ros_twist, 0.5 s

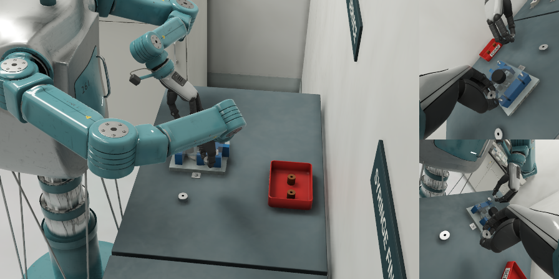R 459 -129 104, 0 0 -100, -33 94 1, 17, tips 15 32 124, 24 63 125, 6 63 125. L 368 47 98, 0 0 -100, -98 19 0, 16, tips 15 -31 124, 24 -62 125, 6 -62 125. Base. Camera 600 -1296 1062, -9 79 -61, 99 12 0

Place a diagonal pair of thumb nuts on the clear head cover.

right_twist: {linear: {x: 0.019, y: 0.118, z: -0.002}, angular: {x: 0.00, y: 0.00, z: 1.55}}
right_gripper: {position: 0.002}
right_thumb: {thumb_x: 0.000, thumb_y: 0.000, thumb_z: 0.000}
right_index: {index_x: 0.000, index_y: 0.000, index_z: 0.000}
right_middle: {middle_x: 0.000, middle_y: 0.000, middle_z: 0.000}
left_twist: {linear: {x: 0.001, y: -0.005, z: -0.010}, angular: {x: 0.00, y: 0.00, z: 0.02}}
left_gripper: {position: 0.002}
left_thumb: {thumb_x: 0.000, thumb_y: 0.000, thumb_z: 0.000}
left_index: {index_x: 0.000, index_y: 0.000, index_z: 0.000}
left_middle: {middle_x: 0.000, middle_y: 0.000, middle_z: 0.000}
cmd_vel: {linear: {x: 0.000, y: 0.000}, angular: {z: 0.000}}
